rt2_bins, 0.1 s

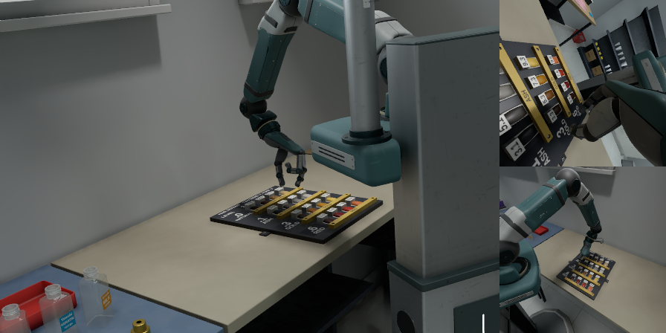R 432 128 113, -24 24 -94, -74 -67 2, 17, tips 15 25 124, 15 69 126, 6 44 74. Base. Camera -978 708 582, 92 -31 -26, -34 -93 -11

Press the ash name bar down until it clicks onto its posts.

0 117 138 133 128 128 137 209 128 128 128 128 128 128 128 128 128 128 128 128
